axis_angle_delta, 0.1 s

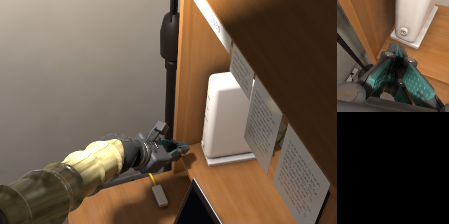R 591 395 49, 32 73 -60, 81 -54 -23, 0. Camera 907 -403 1103, -27 63 -73, 91 42 3

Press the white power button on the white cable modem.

position: 0.0 -0.1 0.0
